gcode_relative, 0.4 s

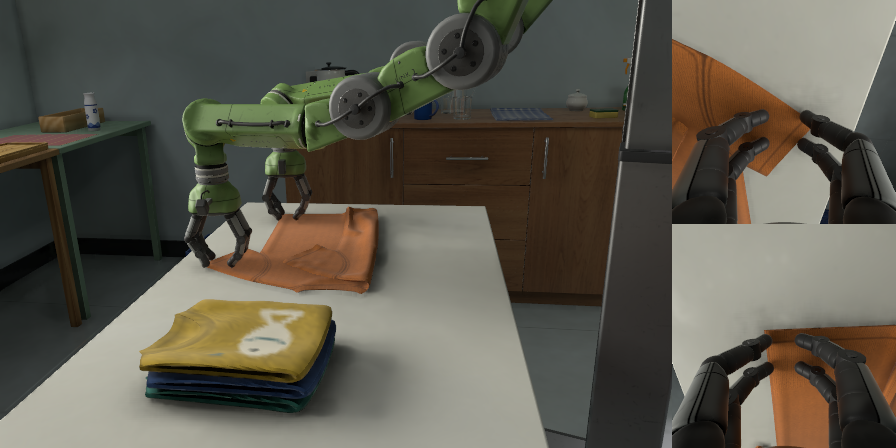R 632 -73 19, 0 0 -100, -93 -36 0, 25, tips 18 -20 147, 18 20 147, -18 20 146, -18 -21 147. L 603 227 18, 0 0 -100, 93 36 -1, 33, tips 19 25 147, 18 -25 146, -18 -25 147, -18 25 146. Base. Camera -69 1048 413, 43 -85 -31, -89 -45 -3

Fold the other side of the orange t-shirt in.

T1 G91 G1 X0.0 Y-0.3 Z-4.6 A0.0 B0.0 C0.0 S24.9
T2 G91 G1 X0.1 Y0.2 Z-5.2 A0.0 B0.0 C0.0 S33.8
